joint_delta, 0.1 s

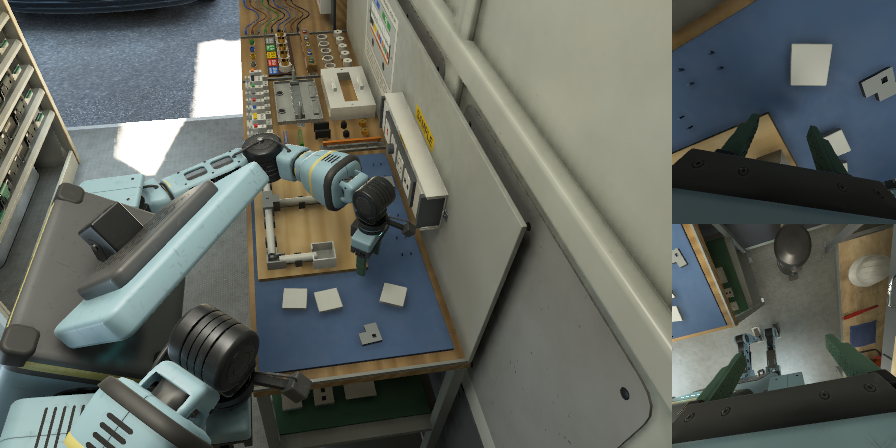R joints 28 130 49 114 -37 102 -130, 330 -278 340, 0 0 -100, 0 -100 0, 110. L joints 128 32 -86 80 92 -97 12, 604 195 83, 0 0 -100, -59 -80 0, 67. Torso joints 300. Base. Camera 417 -559 1009, 10 69 -72, 99 -13 1

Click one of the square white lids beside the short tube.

R500499500500500500500500 L502404494373492507546500 B500500500
